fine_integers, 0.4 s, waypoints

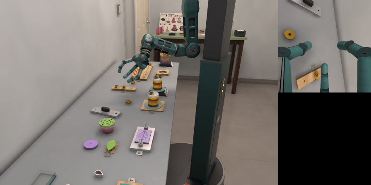R 299 284 133, 48 63 -61, 87 -28 39, 66, tips 0 -41 153, 36 21 153, -36 21 153. Base. Camera -411 1268 560, 49 -78 -40, -85 -53 -1
29920,28355,13300,-20147,-17636,-12831,6604,0,-4087,15277,3551,2050,15253,-3645,2105,15255,0,0,0

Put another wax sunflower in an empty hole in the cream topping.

41657,21937,7145,-22707,-15687,-13477,6630,0,-4058,15272,3511,2027,15279,-3634,2098,15248,-13,0,3
